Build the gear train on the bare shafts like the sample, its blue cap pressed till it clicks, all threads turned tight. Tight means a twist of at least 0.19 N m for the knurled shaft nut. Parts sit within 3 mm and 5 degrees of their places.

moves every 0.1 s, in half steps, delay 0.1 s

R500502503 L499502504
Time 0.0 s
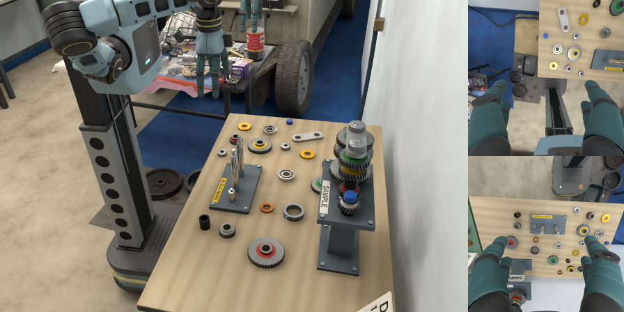C537 R481613490500600500518500598112t519434631i519566631m481566631r481434631e411567468 L508609586500600500482500402112t519566631i519434631m481434631r481566631e473568655

L498510513
L496524529
L496544556
R501500506 L494564584
L491578605
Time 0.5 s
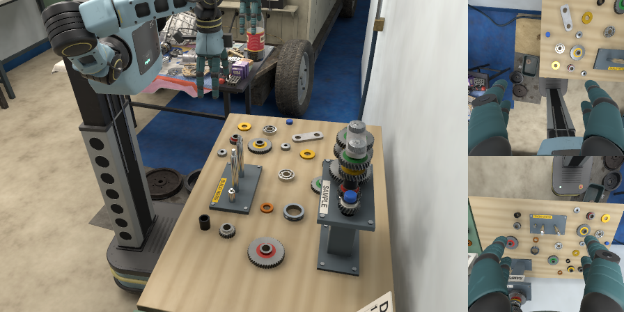C537 R481613489500600500518500598112t519434631i519566631m481566631r481434631e411568467 L507612589500600500482500402112t519566631i519434631m481434631r481566631e473570659

L490586613
L489588615e471546585
L487590614e466550581
L487590614e459552577
L487590614
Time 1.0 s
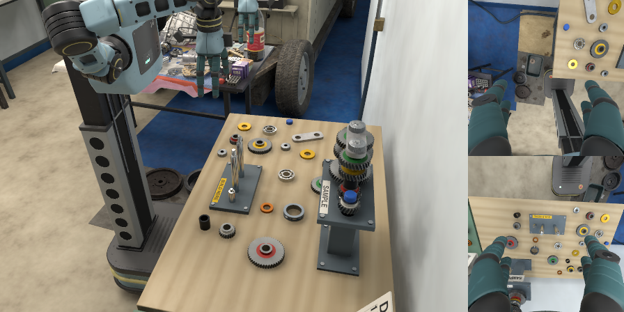C537 R481613490500600500518500598112t519434631i519566631m481566631r481434631e411567467 L506629612500600500482500402112t519566631i519434631m481434631r481566631e467580678

L489590615
L489590615
L489590615
L489590615
L490588613
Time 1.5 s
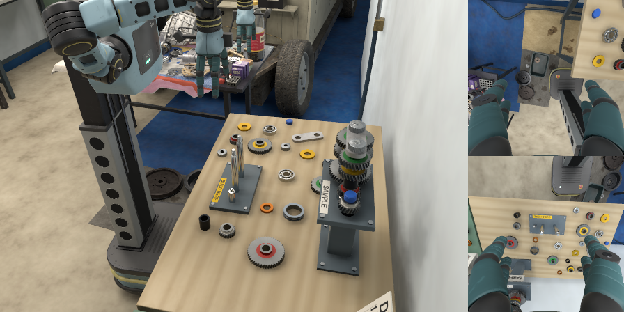C537 R481613490500600500518500598112t519434631i519566631m481566631r481434631e410568467 L503647635500600500482500402112t519566631i519434631m481434631r481566631e456595694

L490588613
L491578602
L492566586
L496546561
hold
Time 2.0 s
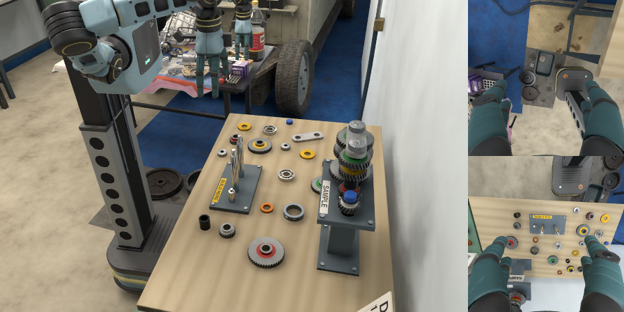C537 R481613490500600500518500598112t519434631i519566631m481566631r481434631e410568467 L501662654500600499482500402112t519566631i519434631m481434631r481566631e442611702

hold
L501506506
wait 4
L502504504
L504504505
hold
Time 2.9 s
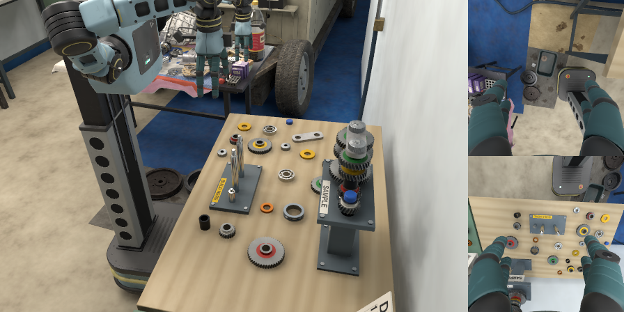C537 R481613490500600500518500598112t519434631i519566631m481566631r481434631e410568467 L501664657500600500482500402112t519566631i519434631m481434631r481566631e439613703

hold
hold
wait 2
R506504502500496497500
R512508504497488493500
R521514505495480489500e494504495
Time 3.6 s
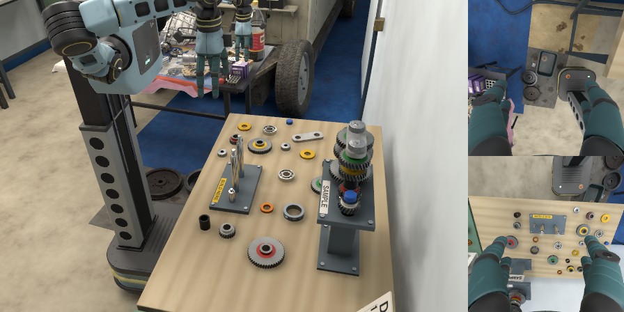C537 R481613490501600500517500599112t519434631i519566631m481566631r481434631e410568467 L501664657500600500482500402112t519566631i519434631m481434631r481566631e439613703

R531518508492468484500e493498500
R541522508488458479500e490494503
R550524509484446474500e490496503
R558528512481434469500e488494503 L500504503
R563530516474422464500e488494503
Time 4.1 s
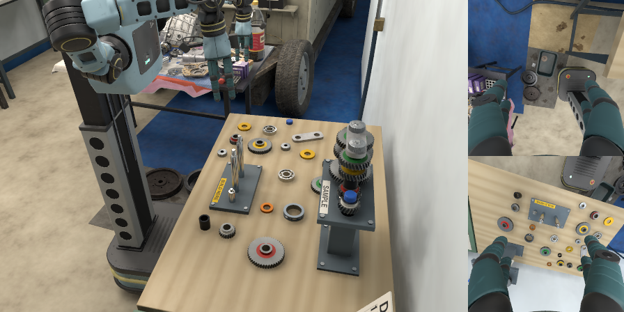C537 R487616490511599496496505600112t519434631i519566631m481566631r481434631e411566469 L501664657500600500482500402112t519566631i519434631m481434631r481566631e439613703

R569530520469410461500e486490505
R572528527463398459500e484488508
R570524536454386457500e483486510
R566522545447376454500e482486512
R558520556439366451500e478486514
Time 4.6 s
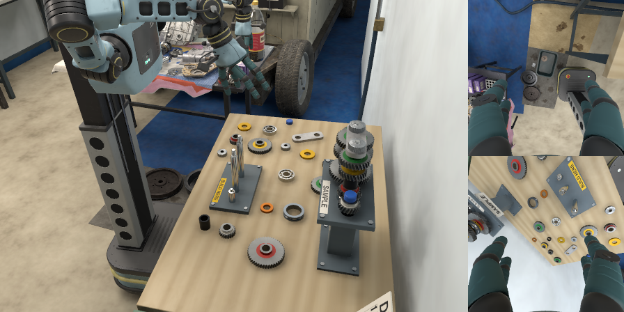C537 R503622495543590492439536571112t519434631i519566631m481566631r481434631e410562472 L501664657500600500482500402112t519566631i519434631m481434631r481566631e439613703

R547516571433358446500e473486513
R532506582426350439500e469488512
R519486590424350428500e460494504
R506452591429356410500e447508484
R497398572448376391500e428540453
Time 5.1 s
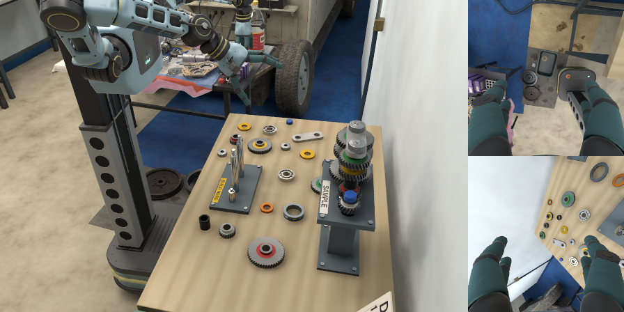C537 R512623509574566514439574473112t519434631i519566631m481566631r481434631e407557477 L501664657500600500482500402112t519566631i519434631m481434631r481566631e439613703

R487348535478404383500e412582420
R476324495509428391500e413624398
R465336467529444408500e428652399
R456372458535448427500e455672406
R455420467531446443500e486690416
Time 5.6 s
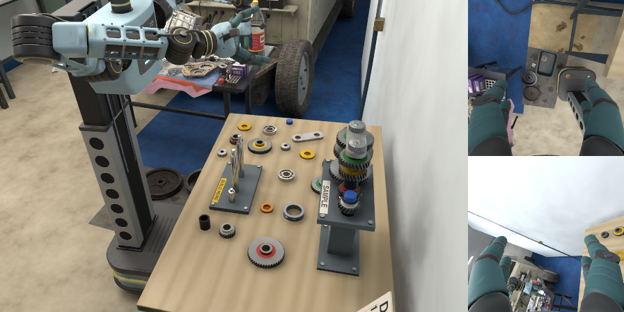C537 R508592512582508556524585454112t519434631i519566631m481566631r481434631e392572464 L501664657500600500482500402112t519566631i519434631m481434631r481566631e439613703

R459472488520442458500e520708431
R471520516508438471500e554706453
R486564547495436486500e586686476
R504596577481436499500
R523614605467438508500e635634521
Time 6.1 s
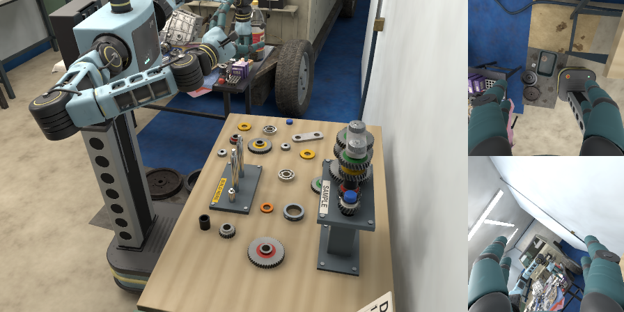C537 R499589512553483583558579479112t519434631i519566631m481566631r481434631e396610452 L501664657500600500482500402112t519566631i519434631m481434631r481566631e439613703

R541622628456444517500e656606541
R555616643448452524500e667578559
R566600651446458527500e673542575
R569580658443462531500e672506589
R565566660439466533500
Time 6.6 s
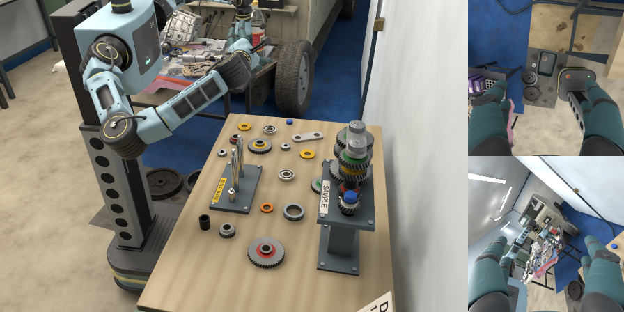C537 R507611537519514597556580478112t519434631i519566631m481566631r481434631e428631460 L501664657500600500482500402112t519566631i519434631m481434631r481566631e439613703

R553560656431468534500
R539556644423472531500
R527554623417478526500e605394615
R520548596412486520500e580384614 Le507494497
R518538567409496511500e556382607
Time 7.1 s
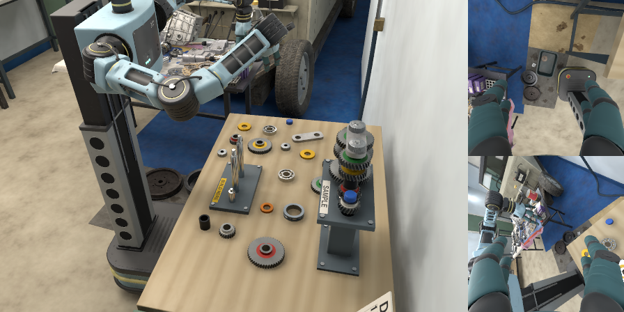C537 R516624566490559580546574451112t519434631i519566631m481566631r481434631e459620483 L502664657500600501482501402112t519566631i519434631m481434631r481566631e439613703

R518524540410504505500e538390604
R520510520414510497500e521398597
R522496504420514494500e507408589
R522484494428516490500e498420578
R518476488437518489500e492432566
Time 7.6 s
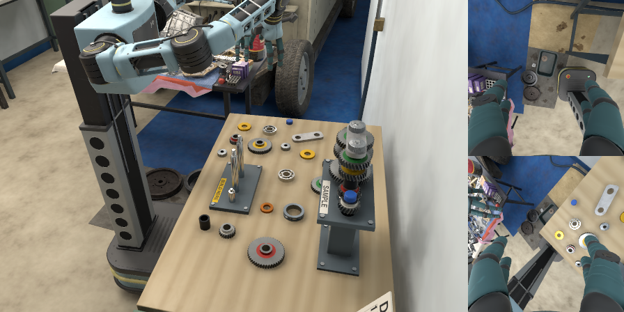C537 R519628571490593534542535416112t519434631i519566631m481566631r481434631e468598506 L501664657500600500482500402112t519566631i519434631m481434631r481566631e439613703

R515472486448516487500e488444551
R514472488459514488500
R510476493470512491500
R508484496480508493500
hold
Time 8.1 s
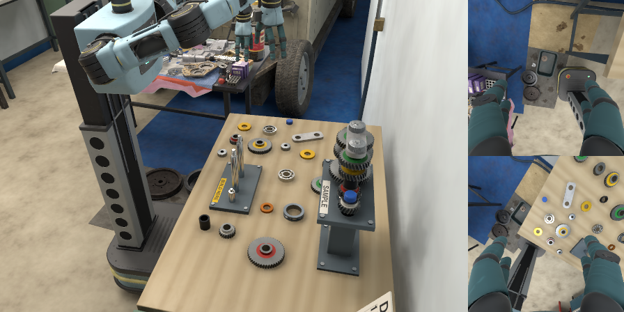C537 R522623567499600503534504406112t519434631i519566631m481566631r481434631e466588520 L501664657500600500482500402112t519566631i519434631m481434631r481566631e439613703

hold
hold
hold
R500524503t500511500i500489500m500489500r500511500
R500552503t500512500i500488500m500488500r500512500
R500592503t500511500i500489500m500489500r500511500
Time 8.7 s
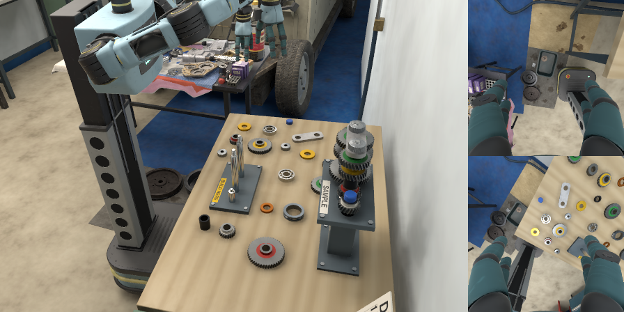C537 R522623567500600500533500406112t519436631i519564631m481564631r481436631e466587522 L501664657500600500482500402112t519566631i519434631m481434631r481566631e439613703

R503620502t500511499i500490499m500490499r500510499
R502640504t500511500i500489500m500489500r500511500
R502648504t500511500i500489500m500489500r500511500
R501652506500500500500t500501500i500499500m500499500r500501500
R499652504t500511500i500484500m500484500r500516500
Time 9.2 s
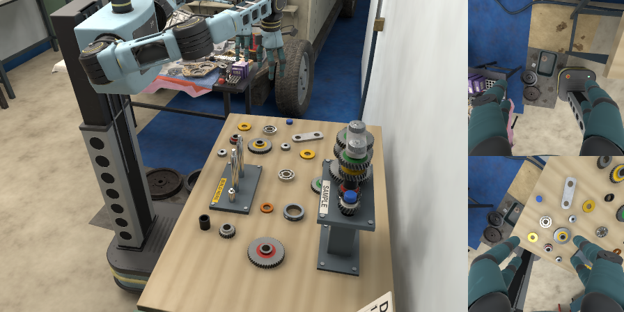C537 R522645567500600500533500406075t519455631i519547631m481547631r481453631e469596516 L501664657500600500482500402112t519566631i519434631m481434631r481566631e439613703

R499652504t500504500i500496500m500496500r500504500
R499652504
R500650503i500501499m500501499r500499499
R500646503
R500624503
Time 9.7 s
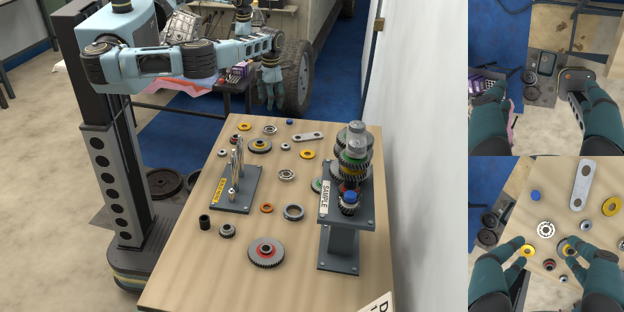C537 R522675567499600500533500405063t519461631i519540631m481540631r481460631e470610515 L501664657500600500482500402112t519566631i519434631m481434631r481566631e439613703

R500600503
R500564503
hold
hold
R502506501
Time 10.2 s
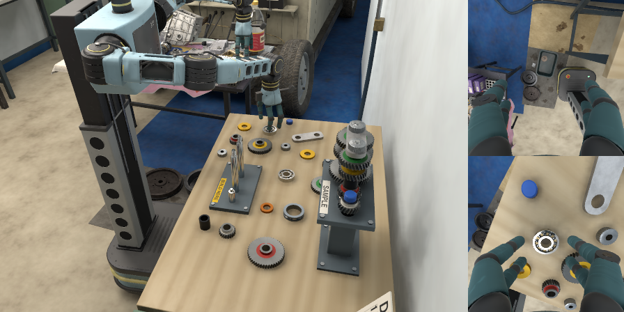C537 R522694567500600500533500406063t519461631i519540631m481540631r481460631e470620518 L501664657500600500482500402112t519566631i519434631m481434631r481566631e439613703

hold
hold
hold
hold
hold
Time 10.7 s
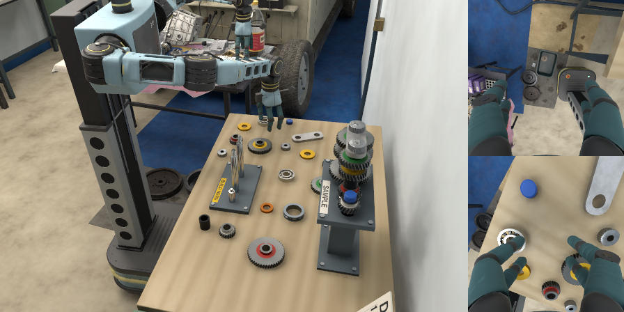C537 R522694567500600500533500405063t519461631i519540631m481540631r481460631e470620518 L501664657500600500482500402112t519566631i519434631m481434631r481566631e439613703

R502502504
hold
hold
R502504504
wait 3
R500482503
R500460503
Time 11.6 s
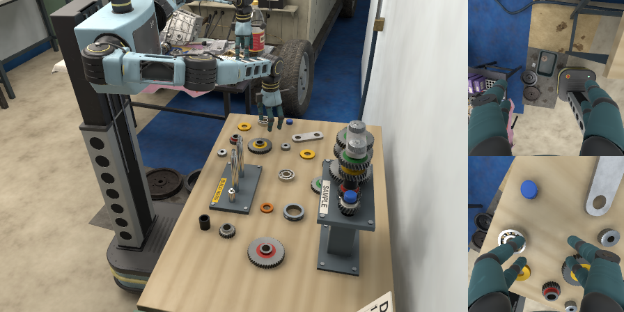C537 R523694567500600500533500405063t519461631i519540631m481540631r481460631e470620518 L501664657500600500482500402112t519566631i519434631m481434631r481566631e439613703

R500430503
R500414503
R500410503
R500420503e500452483
R500444503
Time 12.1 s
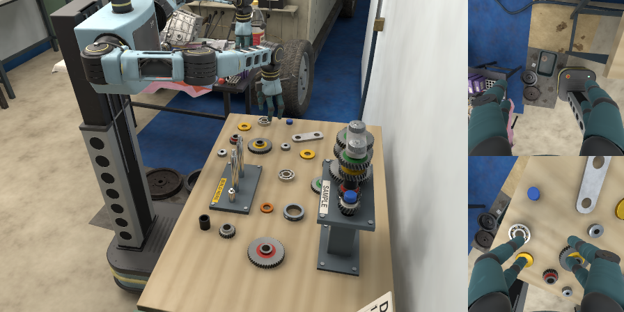C537 R522682568500600500533500406063t519461631i519540631m481540631r481460631e470614516 L501664657500600500482500402112t519566631i519434631m481434631r481566631e439613703

R500470503
R500488503
hold
hold
hold
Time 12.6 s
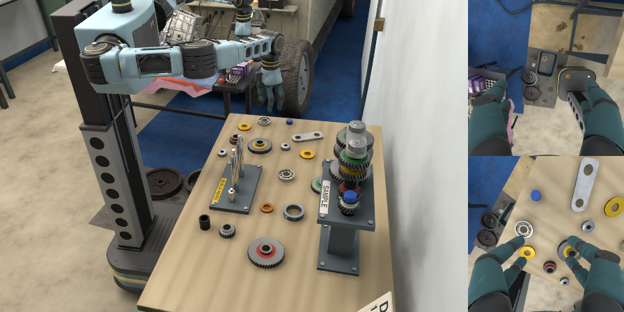C537 R522674567500600500533500405063t519461631i519540631m481540631r481460631e470609515 L501664657500600500482500402112t519566631i519434631m481434631r481566631e439613703

R505508479
R508514454
R514522416
R517528387
R519532368
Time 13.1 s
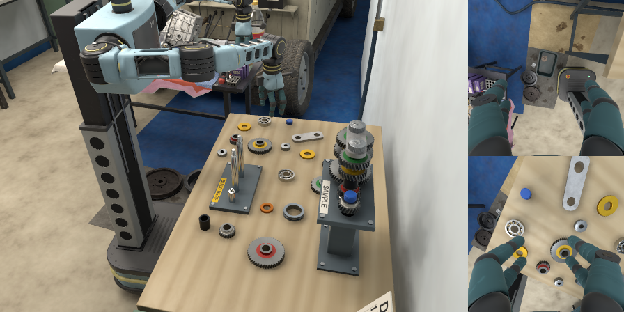C537 R524676559500600500533500406063t519461631i519540631m481540631r481460631e470609511 L501664657500600500482500402112t519566631i519434631m481434631r481566631e439613703

R520534359
R520536356
R520536356
R520536356
R518536358
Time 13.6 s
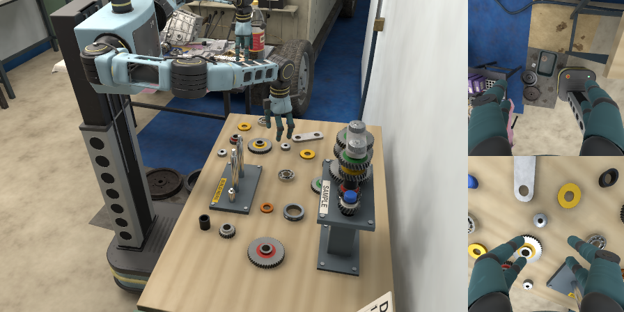C537 R528683531500600501533501406063t519461631i519540631m481540631r481460631e465612495 L501664657500600500482500402112t519566631i519434631m481434631r481566631e439613703

R518538358
R518540365
R514544392
R509546425
R505536459
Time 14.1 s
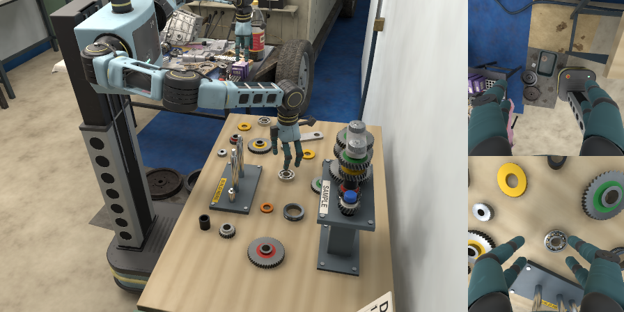C537 R531690505500600501533501406063t519461631i519540631m481540631r481460631e461616486 L501664657500600500482500402112t519566631i519434631m481434631r481566631e439613703

R501524481
hold
R500504500498500499500
hold
hold
hold
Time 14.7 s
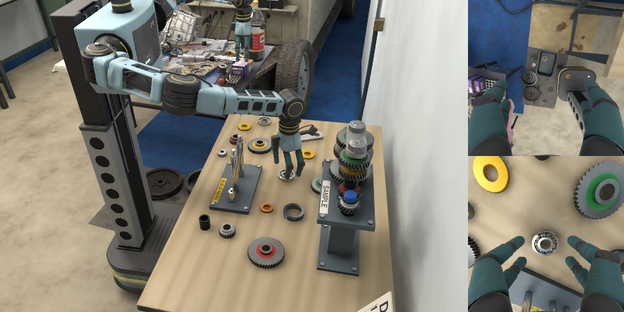C537 R532694501500600500533500405063t519461631i519540631m481540631r481460631e461619486 L501664657500600500482500402112t519566631i519434631m481434631r481566631e439613703

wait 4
R496520502t500505500i500495500m500495500r500505500
R495538504
R493546503t500505500i500495500m500495500r500505500
R496540502t500505500i500495500m500495500r500505500
R499528502t500505500i500495500m500495500r500505500
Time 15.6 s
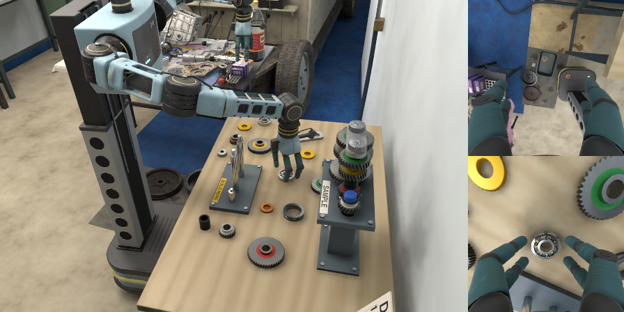C537 R531697501500600500533500405056t519465631i519536631m481536631r481464631e461620486 L501664657500600500482500402112t519566631i519434631m481434631r481566631e439613703

Rt500505500i500495500m500495500r500505500
Rt500505500i500495500m500495500r500505500
Rt500505500i500495500m500495500r500505500
Rt500505500i500495500m500495500r500505500
Rt500506500i500495500m500495500r500505500
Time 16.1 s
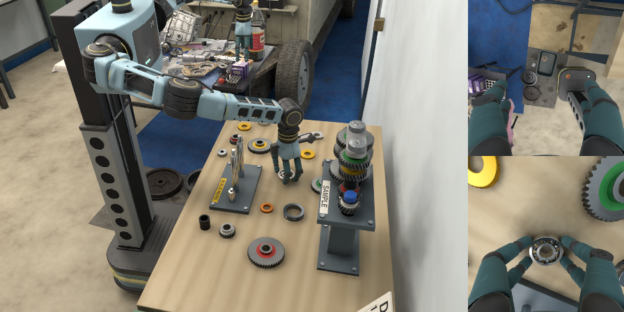C537 R531701501500600500533500406041t519472631i519530631m481530631r481470631e461622487 L502664657500600500482500402112t519566631i519434631m481434631r481566631e439613703

Rt500501500i500495500m500495500r500505500
Ri500501500m500501500r500505500
Rt500503499i500499500m500499500r500501500
Rt500516495i500480494m500480494r500520494
Rt500527489i500462483m500462483r500536483
